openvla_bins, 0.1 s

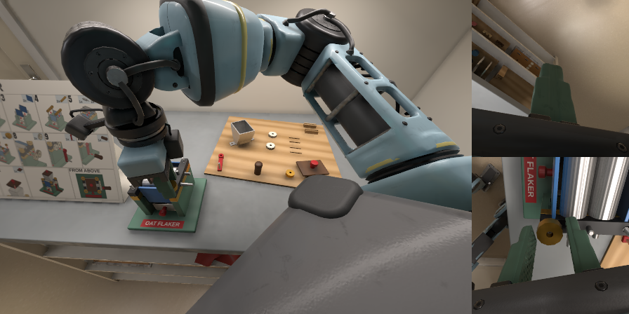R -131 53 310, 0 72 70, -23 -68 70, 32. L -433 197 -6, 0 72 69, -89 31 -32, 0. Base. Head -42 44. Camera 386, 0 -72 -69

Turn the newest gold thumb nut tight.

128 128 128 128 97 96 74 128 128 128 128 128 128 0 128 128 128 128 128
